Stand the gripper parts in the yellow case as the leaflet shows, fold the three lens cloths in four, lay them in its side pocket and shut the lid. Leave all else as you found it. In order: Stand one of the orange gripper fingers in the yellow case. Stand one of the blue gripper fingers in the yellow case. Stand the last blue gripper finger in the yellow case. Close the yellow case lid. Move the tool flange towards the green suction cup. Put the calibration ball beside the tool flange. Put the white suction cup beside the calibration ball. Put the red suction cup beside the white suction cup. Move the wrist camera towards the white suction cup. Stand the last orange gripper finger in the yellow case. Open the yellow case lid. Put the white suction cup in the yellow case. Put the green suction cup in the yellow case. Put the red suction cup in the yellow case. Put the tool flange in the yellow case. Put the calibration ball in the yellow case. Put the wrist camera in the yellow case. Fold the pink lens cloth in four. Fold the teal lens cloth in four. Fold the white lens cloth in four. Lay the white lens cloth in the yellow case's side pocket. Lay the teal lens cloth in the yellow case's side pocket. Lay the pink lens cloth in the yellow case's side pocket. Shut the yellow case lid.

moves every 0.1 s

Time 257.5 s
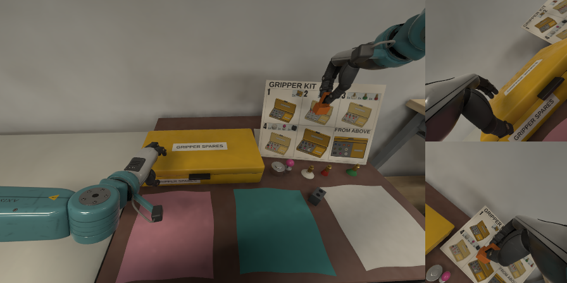C541 R573545346501599517503483598009t514533624i519556626m503558625e626532274 L463593325506584554492555417070t515496624i521411625m504411626e390545263 E486541

L543513500516507498500e529534520
L542513501516506498500e530533517
L538517501515505498500e530532513
L533520501512504498500e528529509
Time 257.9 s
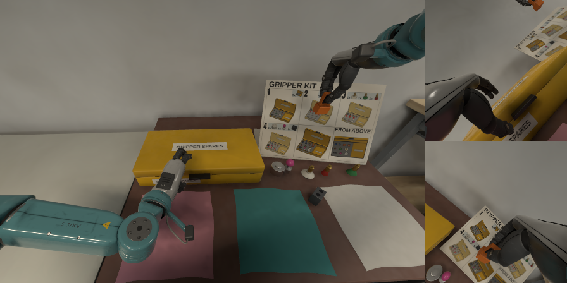C541 R573545346501599517503483598009t514533624i519556626m503558625e626532274 L481598326513569571487573432070t515496624i521411625m504411626e402559270 E486541

L524519501509503498500e522524505
L515515501506502499500
L507509500
L503503500501501500500
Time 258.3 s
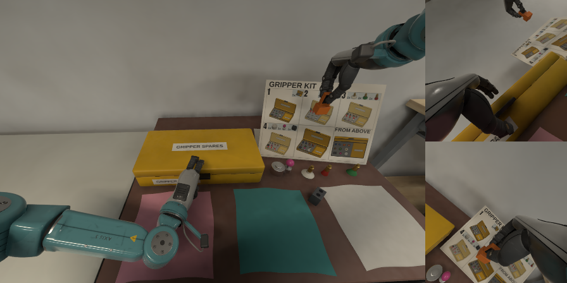C541 R573545346501599517503483599009t514533624i519556626m503558625e626532274 L489604327516562577487579440070t515496624i521411625m504411626e410567272 E486541

hold
hold
hold
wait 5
L500499502
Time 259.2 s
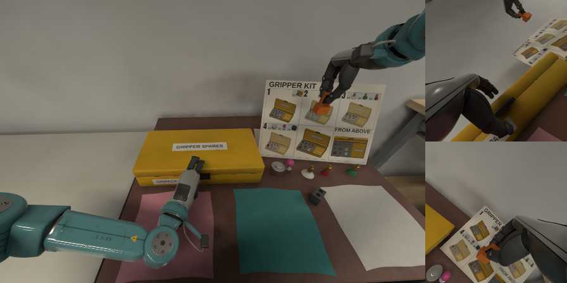C541 R573545346501599517503483598009t514533624i519556626m503558625e626532274 L489604327517562577486579440070t515496624i521411625m504411626e409567272 E486541

L500499504
L500499506
L500499506
L501499506500500499500
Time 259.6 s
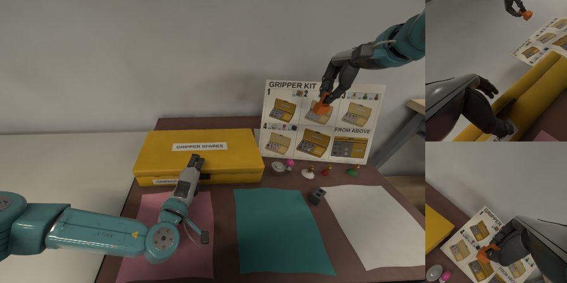C541 R573545346501599517503483598009t514533624i519556626m503558625e626532274 L489604329517561577486579440070t515496624i521411625m504411626e410566272 E486541

L501500505
L500500505
L500499506
L500499506
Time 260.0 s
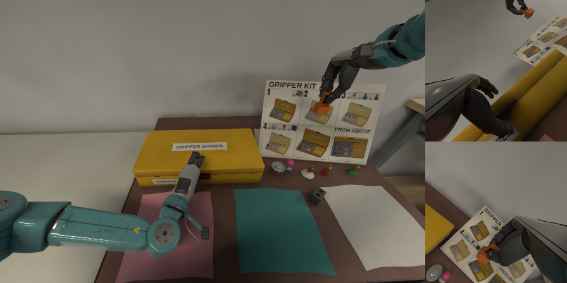C541 R573545346501599517503483598009t514533624i519556626m503558625e626532274 L489604332517561577487579440070t515496624i521411625m504411626e410566272 E486541

L501498505
L501496504
L501495504e502494503
L501495503
